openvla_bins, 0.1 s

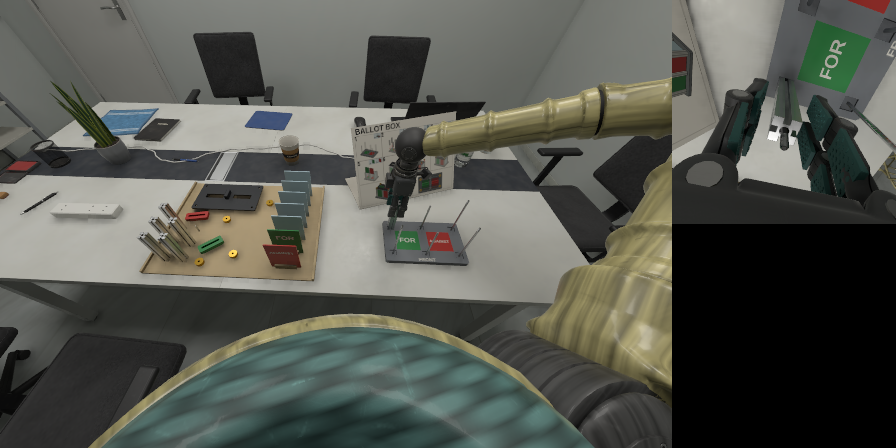R 196 -57 797, 1 62 78, -6 78 -62, 42. Base. Head -15 51. Camera 709, 0 -63 -78

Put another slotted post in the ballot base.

128 120 118 128 128 128 97 128 128 128 128 128
